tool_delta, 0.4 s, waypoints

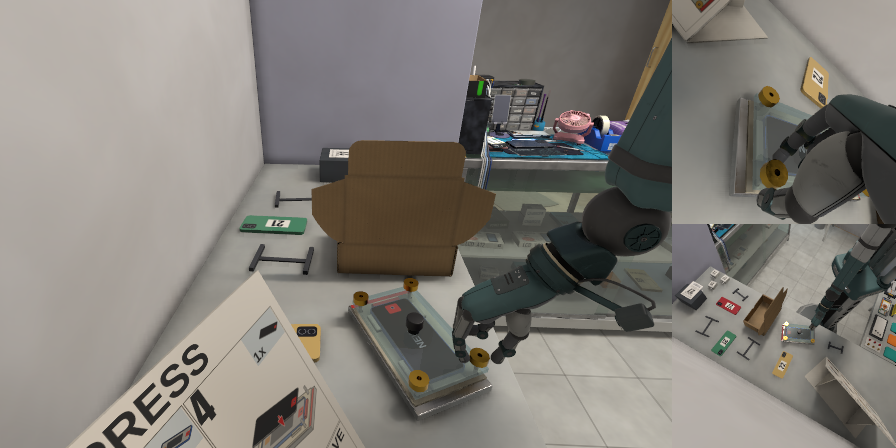R 199 398 356, 0 100 0, -99 0 15, 16, tips 13 25 124, 18 67 126, 6 45 71. Base. Camera 452, 0 49 87, 100 -1 0

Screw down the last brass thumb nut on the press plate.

R500500500500500500484t491513500i509487498m500500500 B500500500
